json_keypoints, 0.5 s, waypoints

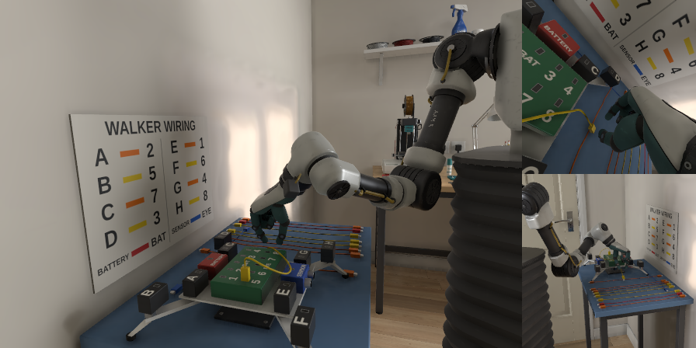R 473 -373 68, -20 -12 -97, 51 -86 0, 9, tips 15 30 124, 15 64 126, 6 44 74, -10 40 66, -22 39 59. Base. Camera 881 144 324, -59 -79 -16, -80 60 -4
{"arm": {"points": [497.4, -358.9, 184.8, 465.8, -360.7, 68.2, 480.7, -385.8, 68.2], "thumb": [15.2, 29.7, 124.1], "index": [15.0, 64.0, 125.7], "middle": [6.3, 43.8, 74.5], "ring": [-10.1, 40.4, 66.4], "little": [-21.7, 38.7, 59.5]}, "base": [0.0, 0.0, 0.000]}

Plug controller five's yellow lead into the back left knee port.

{"arm": {"points": [492.4, -360.7, 139.5, 460.3, -363.4, 22.9, 475.7, -388.7, 23.0], "thumb": [15.0, 29.7, 124.1], "index": [14.9, 63.8, 125.6], "middle": [6.3, 43.9, 74.7], "ring": [-10.2, 40.3, 65.7], "little": [-21.0, 38.9, 58.9]}}
